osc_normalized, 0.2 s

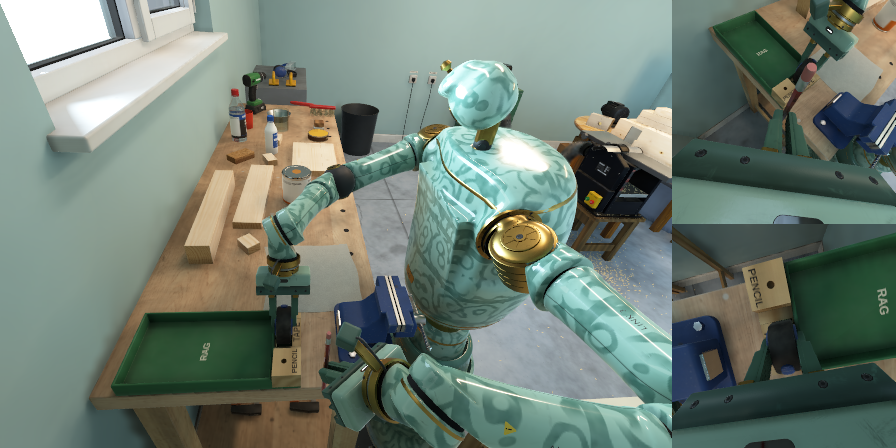R 497 176 74, 0 34 -94, 100 0 0, 32. L 415 371 197, 44 -56 -70, -79 -61 0, 7. Base. Camera 466 645 684, -11 -80 -59, -99 9 7

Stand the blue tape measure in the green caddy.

[-0.002, -0.003, -0.037, 0.000, 0.000, 0.000, 0.61, 0.000, 0.000, 0.000, 0.000, 0.000, 0.000, 1.00, 0.000, 0.000, 0.000]
